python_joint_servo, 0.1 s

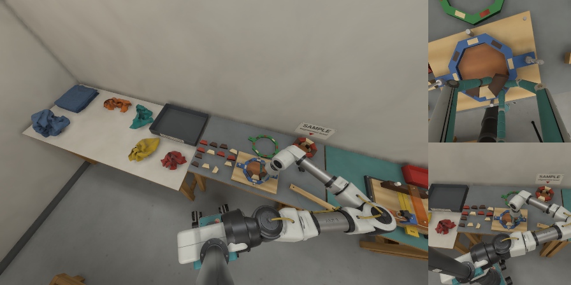R joints 81 103 -91 129 -95 78 11, 284 -399 82, 5 2 -100, -96 -26 -6, 26, tips 0 -26 199, 11 12 197, -11 12 197. Torso joints 406. Base. Camera 50 -24 1044, 49 -9 -87, -19 -98 -1
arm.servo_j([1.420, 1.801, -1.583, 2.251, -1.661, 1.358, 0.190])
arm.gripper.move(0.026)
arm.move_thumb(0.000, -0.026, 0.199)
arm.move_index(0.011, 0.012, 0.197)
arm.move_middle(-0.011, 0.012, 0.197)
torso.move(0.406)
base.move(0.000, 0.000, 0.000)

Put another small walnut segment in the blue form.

arm.servo_j([1.416, 1.803, -1.590, 2.246, -1.662, 1.345, 0.183])
arm.gripper.move(0.011)
arm.move_thumb(0.000, -0.010, 0.195)
arm.move_index(0.005, 0.003, 0.194)
arm.move_middle(-0.005, 0.003, 0.194)
